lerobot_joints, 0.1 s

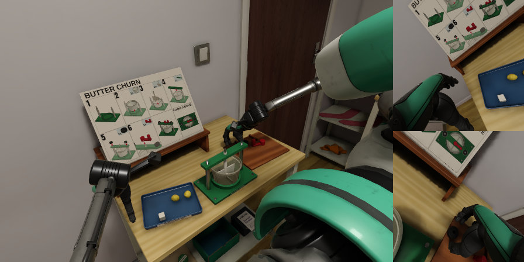R joints 111 43 -120 105 -126 53 -100, 567 -141 44, 0 1 -100, 100 -1 0, 50, tips 14 14 125, 24 79 125, 6 80 126, -10 40 66, -22 39 59. L joints 41 87 -33 119 67 -60 36, 491 357 125, 0 0 -100, -100 -1 0, 96, tips 15 12 123, 21 -106 124, 4 -106 125, -13 -107 122, -28 -104 102. Torso joints 228. Base. Camera 16 407 601, 71 -47 -52, -59 -80 -8
{"right_j1.pos": 110.9, "right_j2.pos": 43.2, "right_j3.pos": -119.5, "right_j4.pos": 105.1, "right_j5.pos": -125.6, "right_j6.pos": 53.5, "right_j7.pos": -100.2, "right_grip.pos": 52, "right_thumb_x.pos": 14.5, "right_thumb_y.pos": 14.1, "right_thumb_z.pos": 124.5, "right_index_x.pos": 23.9, "right_index_y.pos": 79.0, "right_index_z.pos": 125.3, "right_middle_x.pos": 6.2, "right_middle_y.pos": 79.6, "right_middle_z.pos": 125.7, "right_ring_x.pos": -9.8, "right_ring_y.pos": 40.3, "right_ring_z.pos": 65.8, "right_little_x.pos": -21.6, "right_little_y.pos": 38.6, "right_little_z.pos": 59.5, "left_j1.pos": 41.2, "left_j2.pos": 87.2, "left_j3.pos": -32.8, "left_j4.pos": 118.9, "left_j5.pos": 67.2, "left_j6.pos": -60.0, "left_j7.pos": 36.3, "left_grip.pos": 100, "left_thumb_x.pos": 15.1, "left_thumb_y.pos": 12.0, "left_thumb_z.pos": 123.1, "left_index_x.pos": 21.1, "left_index_y.pos": -105.7, "left_index_z.pos": 124.2, "left_middle_x.pos": 4.0, "left_middle_y.pos": -106.2, "left_middle_z.pos": 125.3, "left_ring_x.pos": -12.5, "left_ring_y.pos": -106.9, "left_ring_z.pos": 121.5, "left_little_x.pos": -28.1, "left_little_y.pos": -104.4, "left_little_z.pos": 102.2, "t1.pos": 228.3, "forward.pos": 0.0, "left.pos": 0.0, "turn_left.pos": 0.0}

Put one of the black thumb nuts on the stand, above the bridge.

{"right_j1.pos": 109.8, "right_j2.pos": 42.3, "right_j3.pos": -119.8, "right_j4.pos": 104.2, "right_j5.pos": -126.6, "right_j6.pos": 53.6, "right_j7.pos": -99.2, "right_grip.pos": 43, "right_thumb_x.pos": 15.5, "right_thumb_y.pos": 19.1, "right_thumb_z.pos": 124.5, "right_index_x.pos": 23.9, "right_index_y.pos": 74.0, "right_index_z.pos": 125.3, "right_middle_x.pos": 6.2, "right_middle_y.pos": 73.7, "right_middle_z.pos": 125.7, "right_ring_x.pos": -9.8, "right_ring_y.pos": 40.2, "right_ring_z.pos": 65.9, "right_little_x.pos": -21.3, "right_little_y.pos": 38.6, "right_little_z.pos": 59.6, "left_j1.pos": 41.2, "left_j2.pos": 87.2, "left_j3.pos": -32.8, "left_j4.pos": 118.9, "left_j5.pos": 67.2, "left_j6.pos": -60.1, "left_j7.pos": 36.2, "left_grip.pos": 100, "left_thumb_x.pos": 15.1, "left_thumb_y.pos": 12.0, "left_thumb_z.pos": 123.1, "left_index_x.pos": 21.1, "left_index_y.pos": -105.7, "left_index_z.pos": 124.2, "left_middle_x.pos": 4.0, "left_middle_y.pos": -106.2, "left_middle_z.pos": 125.3, "left_ring_x.pos": -12.5, "left_ring_y.pos": -106.9, "left_ring_z.pos": 121.5, "left_little_x.pos": -28.1, "left_little_y.pos": -104.4, "left_little_z.pos": 102.2, "t1.pos": 228.3, "forward.pos": 0.0, "left.pos": -0.1, "turn_left.pos": 0.0}
